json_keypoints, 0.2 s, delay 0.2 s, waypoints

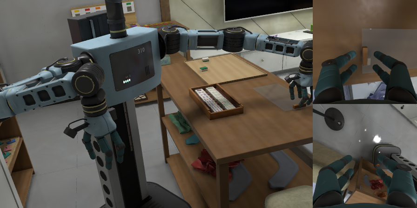R 373 -329 189, 0 0 -100, -100 -1 0, 56, tips 19 -36 131, 19 36 131, -19 36 131, -19 -36 131. L 507 557 43, -12 7 -99, -85 50 14, 39, tips 18 28 131, 19 -27 131, -19 -27 131, -19 27 131. Base. Camera 1003 -664 648, -69 59 -42, 68 72 -11
{"right": {"points": [372.4, -328.9, 308.6, 410.9, -328.1, 188.8, 335.1, -329.2, 188.4], "thumb": [18.6, -35.9, 130.8], "index": [18.6, 36.0, 131.3], "middle": [-18.6, 35.8, 130.7], "ring": [-18.6, -35.9, 131.2]}, "left": {"points": [521.3, 549.3, 162.2, 481.7, 572.2, 47.5, 531.7, 542.7, 39.3], "thumb": [18.3, 27.6, 131.1], "index": [18.6, -27.3, 130.7], "middle": [-18.6, -27.1, 130.5], "ring": [-18.6, 27.3, 130.9]}, "base": [0.0, 0.0, 0.000]}

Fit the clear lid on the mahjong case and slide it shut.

{"right": {"points": [372.3, -329.8, 308.3, 410.4, -329.0, 188.5, 335.4, -330.0, 188.1], "thumb": [18.6, -35.6, 131.3], "index": [18.6, 35.3, 131.2], "middle": [-18.6, 36.1, 130.7], "ring": [-18.6, -36.2, 131.2]}, "left": {"points": [520.2, 549.5, 142.1, 484.2, 571.0, 27.0, 526.3, 546.6, 19.8], "thumb": [18.3, 22.6, 131.1], "index": [18.6, -23.3, 130.7], "middle": [-18.6, -23.1, 130.5], "ring": [-18.6, 22.3, 130.9]}, "base": [-0.2, 0.2, 0.000]}
